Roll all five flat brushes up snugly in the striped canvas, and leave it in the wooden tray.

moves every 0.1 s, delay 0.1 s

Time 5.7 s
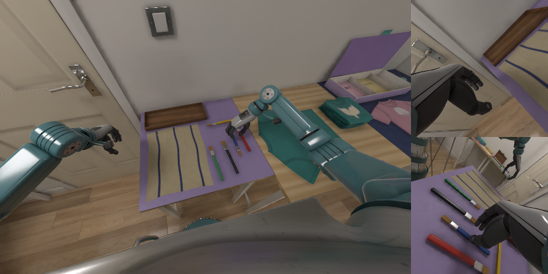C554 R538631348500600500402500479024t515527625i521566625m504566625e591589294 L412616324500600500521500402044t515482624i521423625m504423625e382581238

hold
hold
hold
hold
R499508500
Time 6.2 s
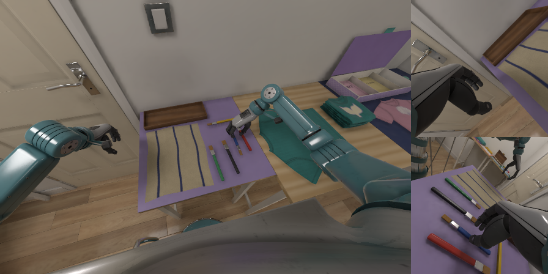C554 R538631348500600500402500479024t515527625i521566625m504566625e591588294 L412616324500600500521500402044t515482624i521423625m504423625e382581238

R499516500
R499520500500499499500
R500519500
R500515500501500500500
R500512500
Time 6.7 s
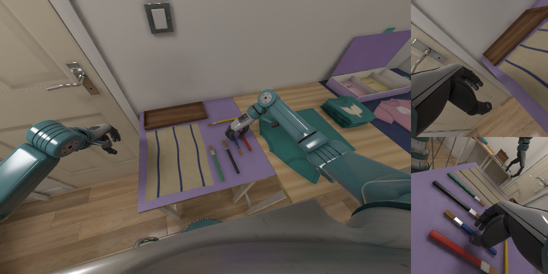C554 R538638348500600500402500478024t515527625i521566625m504566625e589590293 L412616324500600500521500402044t515482624i521423625m504423625e382581238

R500509500
R500508500
Rt499500500
hold
hold
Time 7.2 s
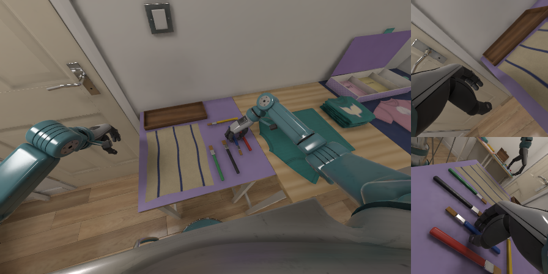C554 R538640349500600501402501478024t516527624i521566625m504566625e589590293 L412616324500600500521500402044t515482624i521423625m504423625e382581238

hold
R500504499t498500500i500501501
R500502499t499503500i500499501m500497500
R500501499t499505500i500496500m500495500
Ri500495500
Rt500505500i500494500m500495500
Rt500505500i500495500m500495500
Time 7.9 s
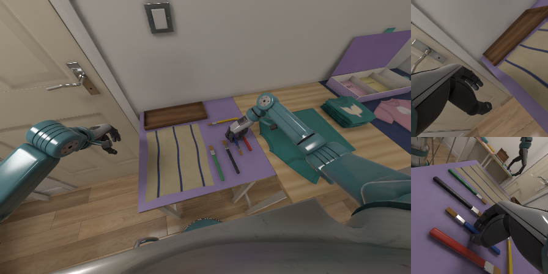C554 R538640348500600500402500478016t515530625i521562625m504562625e589590293 L412616324500600500521500402044t515482624i521423625m504423625e382581238

Rt500505500i500495500m500495500
Rt500506500i500494500m500495500
Rt500502499i500496500m500499500
R500502500t501508498i500497499m500499499
Rt501513496i500495497m500497498
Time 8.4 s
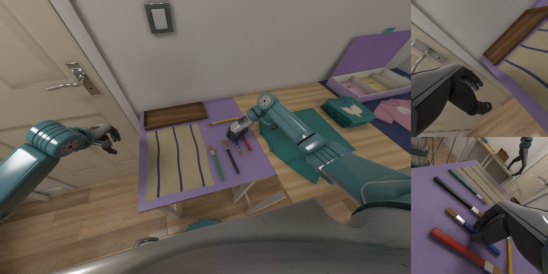C554 R538640348500600501402500478010t515532625i521557626m504557626e589590293 L412616324500600500521500402044t515482624i521423625m504423625e382581238

R500501500t502517495i499493497m500496498
R500497500t501515495i499492497
R500492500t501515495i499491497m500495498
R500484500
R500479500
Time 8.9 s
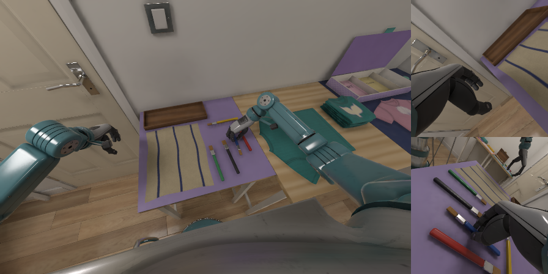C554 R538638348500600500402500478008t515534624i521558626m504557625e590590293 L412616324500600500521500402044t515482624i521423625m504423625e382581238

R500481500
R500487500
R500494500
hold
hold
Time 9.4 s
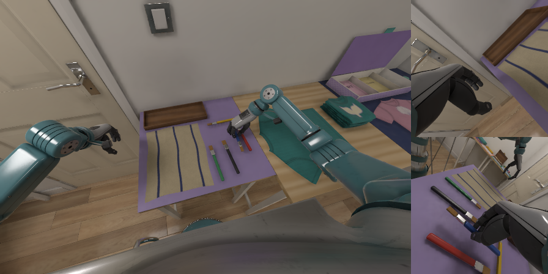C554 R538631348500600500402500478008t515534624i521558626m504557625e591588294 L412616324500600500521500402044t515482624i521423625m504423625e382581238

R493500498500504500500
R483500495500510500500
R470500490500519500500
R460499486500525500500
R454499484500529500500
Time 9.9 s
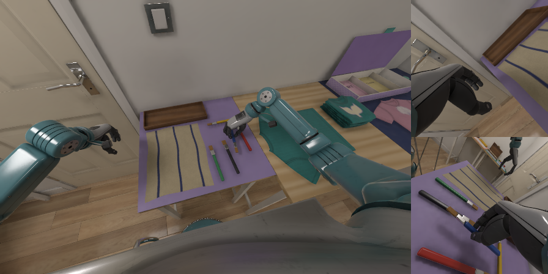C554 R529631346501600500400501497008t515534624i521558626m504557625e590593290 L412616324500600500521500402044t515482624i521423625m504423625e382581238

R452500484500530500500
R452500484500531500500
R452499484500531501500
R452499485500530501500
R452499485500530500500e452521483
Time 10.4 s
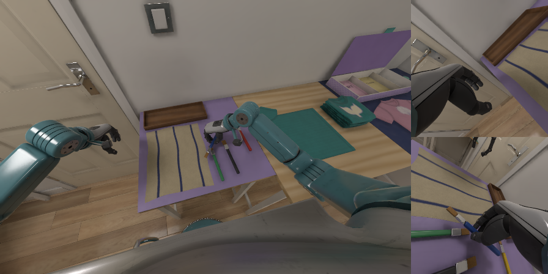C554 R504631337501600500413501549008t515534624i521558626m504557625e576603282 L412616324500600500521500402044t515482624i521423625m504423625e382581238

R452499485500531500500e451515487
R453499485500531500500e456506496
R453499485501531500500e459498506
R454500486501530500500e455496505
R459503487501526500500t500513496i500490496m501494498e454496496
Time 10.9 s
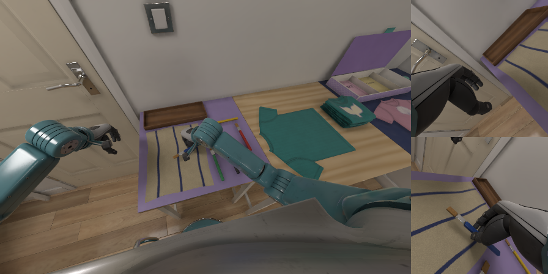C554 R482630330501600499446501584008t515534624i521558626m504557625e557606280 L412615324500600500521500402044t515482624i521423625m504423625e382581238

R466508489500521501500e462495495
R480517493500513501500e482496500
R493522498e499497506
R500520501500501500500e506498507
R501513500t501511497i499493498m500496498e506499506
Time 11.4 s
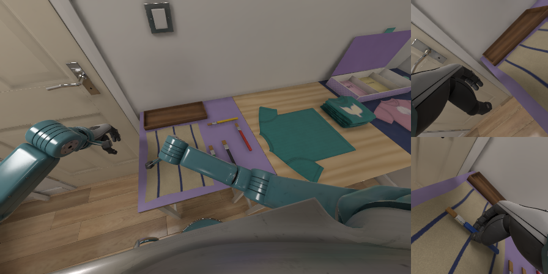C554 R468637326500600500474500597008t514534625i522556625m504557626e543604281 L412615324500600500521500402044t515482624i521423625m504423625e382581238

R501507500t500504499i500498499m500498499e503499504
Rt500499500i500501500m500501500
Rt500499500i500501500
Rt500498500i500502500m500502500
Rt500498500i500502500m500503500
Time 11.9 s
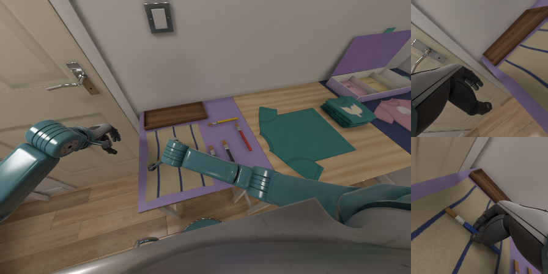C554 R468640326500600500474500597011t515532625i522558626m504559626e544604282 L412615324500600500521500402044t515482624i521423625m504423625e382581238

Rt500496500i500505500m500506500
Rt500498500m500504500
Rt501500500
hold
hold
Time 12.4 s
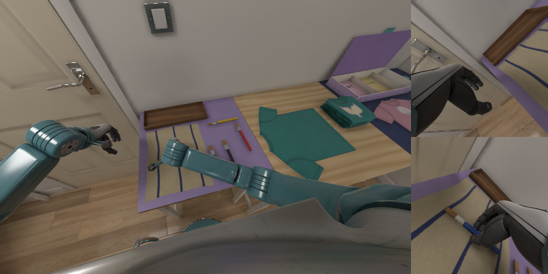C554 R468640326500600500474500597018t515530625i522563626m504563626e544604282 L412615324500600500521500402044t515482624i521423625m504423625e382581238

hold
R500493500
R500485500t500499500i499501500m500501500
R501476502t500497500i499503500m500503500
R505473505
R517481516i500502500
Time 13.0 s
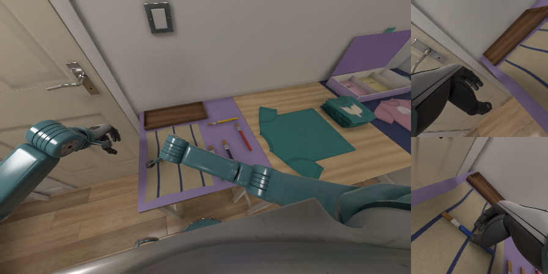C554 R469631327500600500474500597023t515528625i521566626m504566626e544602284 L412615324500600500521500402044t515482624i521423625m504423625e382581238

R531492529
R540499538
R544501541e535494515
R545502542e536492515
R545501542
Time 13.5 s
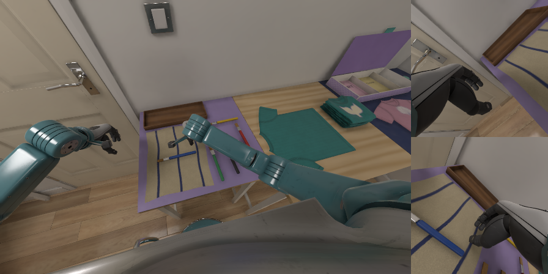C554 R488630345500600500474500597024t515527625i521566626m504566626e559600291 L412615324500600500521500402044t515482624i521423625m504423625e382581238

R545502542
R545501542
R545501542
R545502542
R543502540
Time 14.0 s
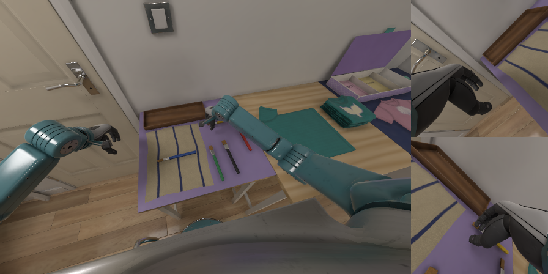C554 R512630367500600499474501597024t515527625i521566626m504566626e573594296 L412615324500600500521500402044t515482624i521423625m504423625e382581238

R538501536
R528501526
R518500517
R508500508
R503500503
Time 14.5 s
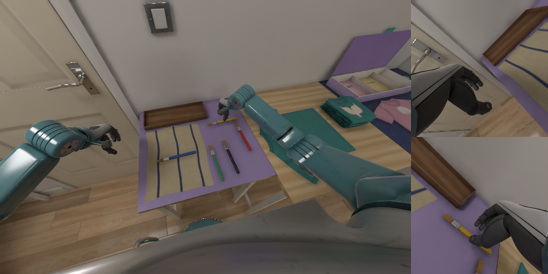C554 R525631379500600499474501597024t515527625i521566626m504566626e577590299 L412615324500600500521500402044t515482624i521423625m504423625e382581238

hold
hold
hold
R500507499
R500513499
R500517500
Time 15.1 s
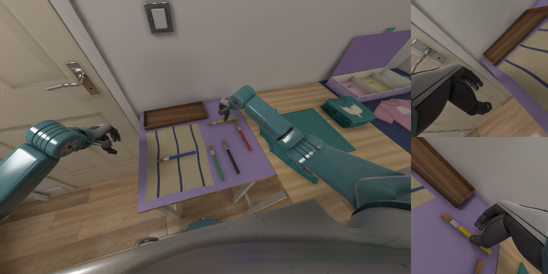C554 R525633379500600499474501597024t515527625i521566626m504566626e577591298 L412615324500600500521500402044t515482624i521423625m504423625e382581238

R499517500
R499516500
R500512500
R500507500
hold
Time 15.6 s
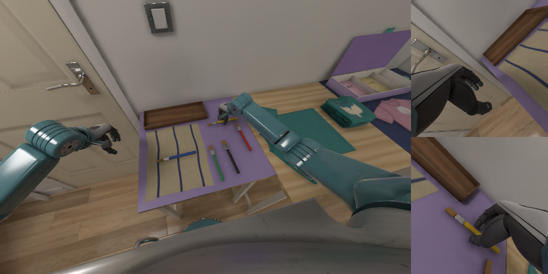C554 R525640379500600500474500597024t515527625i521566626m504566626e575592297 L412615324500600500521500402044t515482624i521423625m504423625e382581238

hold
Rt500505500i500496500m500496500
Rt500507500i500494500m500494500
hold
Rt501508499i500494499m500494499
Rt501508499i500494500m500494500
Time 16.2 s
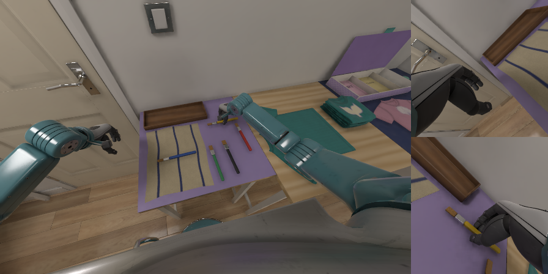C554 R525640379500600499474500597016t514531625i521561626m504561626e575592298 L412615324500600500521500402044t515482624i521423625m504423625e382581238

Rt501507499i500495500m500494500
Rt500503499i500499500m500500499
Rt501508497i500497498m500499498
Rt501513495i500495497m500497497
Rt502516495i500492497
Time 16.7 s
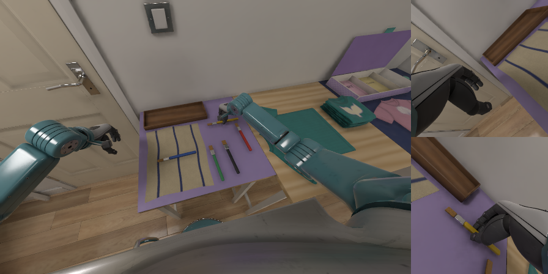C554 R525640379500600499474500597009t515534625i521558625m504559625e575592297 L412615324500600500521500402044t515482624i521423625m504423625e382581238

R500500500t501514496m500495498
R500496500i499492497
R500492500
R501484501
R500479501e506493506
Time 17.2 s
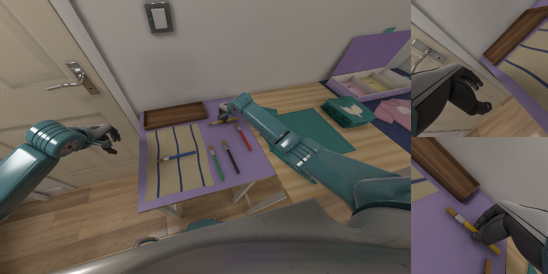C554 R525638378500600499474501597008t515535624i521558625m504558625e576592298 L412615324500600500521500402044t515482624i521423625m504423625e382581238

R500480500
R500487499
R500493500
hold
hold
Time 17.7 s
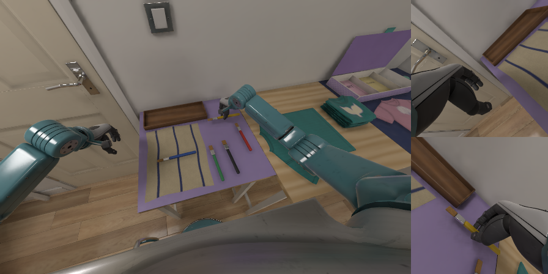C554 R525630379500600500474500597008t515535624i521558625m504558625e578590299 L412615324500600500521500402044t515482624i521423625m504423625e382581238

hold
R494500495
R486500489
R473500479
R463500471
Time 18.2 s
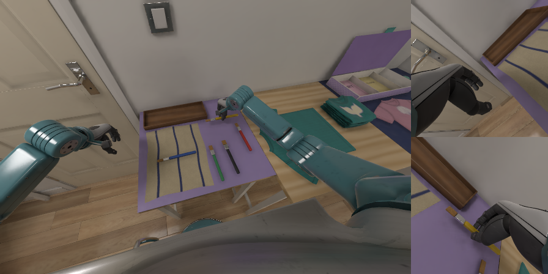C554 R521630376500600500474500597008t515535624i521558625m504558625e577590299 L412615324500600500521500402044t515482624i521423625m504423625e382581238

R455500465
R452499463
R450499462
R450499461
R450499461
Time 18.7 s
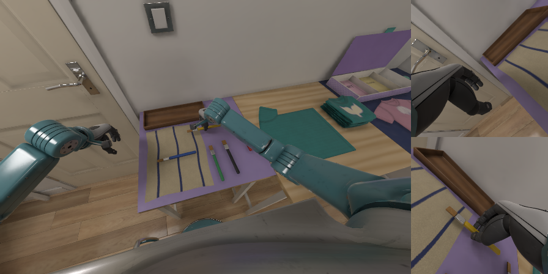C554 R497630357500600500474500597008t515535624i521558625m504558625e565597295 L412615324500600500521500402044t515482624i521423625m504423625e382581238

R450499461e466504492
R450499461
R453500463
R461505469
R471510478e480499495
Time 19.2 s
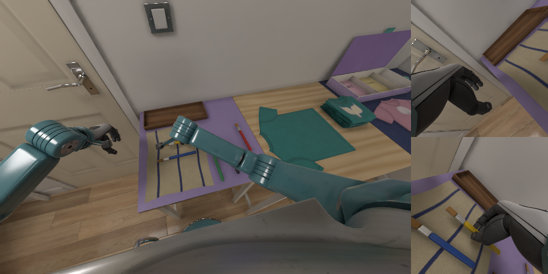C554 R470631337500600500474500597008t515535624i521558625m504558625e544600288 L412615324500600500521500402044t515482624i521423625m504423625e382581238

R484517488e493497502
R494521496e501499502 L500500500
R500519500
R501513500t500510497i500494498m500496499
Rt500503499i500498499m500499499
